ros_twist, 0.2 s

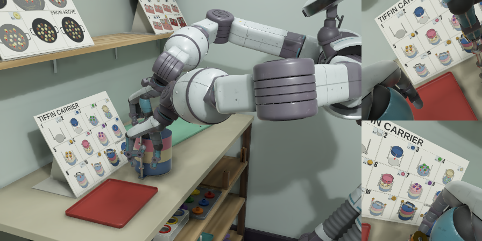R 736 151 199, 0 3 -100, 86 -52 -2, 9, tips 20 37 153, 23 79 154, 9 54 84. L 673 314 137, 0 1 -100, -100 0 0, 28, tips 21 -25 153, 22 -91 155, 9 -54 93. Base. Camera 280 1416 635, 23 -93 -29, -97 -24 1

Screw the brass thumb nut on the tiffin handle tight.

right_twist: {linear: {x: -0.003, y: 0.004, z: 0.001}, angular: {x: -0.01, y: -0.01, z: -1.57}}
right_gripper: {position: 0.000}
right_thumb: {thumb_x: -0.003, thumb_y: -0.030, thumb_z: 0.010}
right_index: {index_x: -0.002, index_y: 0.030, index_z: 0.010}
right_middle: {middle_x: 0.000, middle_y: -0.001, middle_z: 0.004}
left_twist: {linear: {x: 0.000, y: 0.000, z: 0.000}, angular: {x: 0.00, y: 0.00, z: 0.00}}
left_gripper: {position: 0.028}
left_thumb: {thumb_x: 0.000, thumb_y: 0.000, thumb_z: 0.000}
left_index: {index_x: 0.000, index_y: 0.000, index_z: 0.000}
left_middle: {middle_x: 0.000, middle_y: 0.000, middle_z: 0.000}
cmd_vel: {linear: {x: 0.000, y: 0.000}, angular: {z: 0.00}}
